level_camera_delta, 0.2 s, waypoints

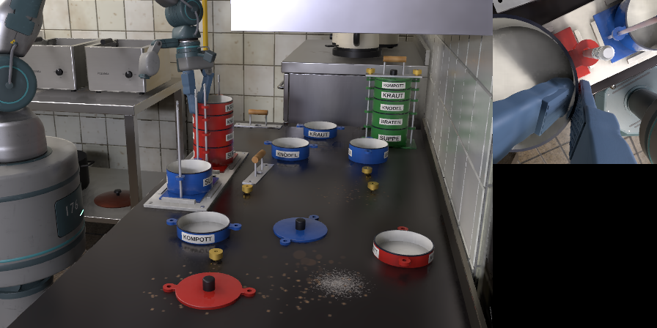R -134 337 1475, 10 98 -15, -81 -1 -59, 4. Base. Camera 505, 0 32 95, 100 0 0

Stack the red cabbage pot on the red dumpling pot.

R500502500500500500512 B500500500
